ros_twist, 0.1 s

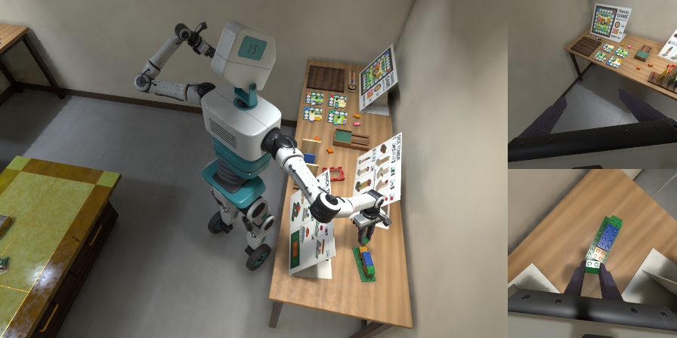R 157 -672 85, -11 -23 -97, -92 40 1, 31. L 296 419 451, 65 -20 -73, -27 -96 1, 128. Base. Camera -624 -724 1391, 44 42 -80, 70 -71 0

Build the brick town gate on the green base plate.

right_twist: {linear: {x: -0.048, y: -0.041, z: 0.021}, angular: {x: -0.10, y: 0.04, z: -0.65}}
right_gripper: {position: 0.000}
left_twist: {linear: {x: 0.000, y: 0.000, z: 0.000}, angular: {x: 0.00, y: 0.00, z: 0.00}}
left_gripper: {position: 0.128}
cmd_vel: {linear: {x: 0.000, y: 0.000}, angular: {z: 0.00}}
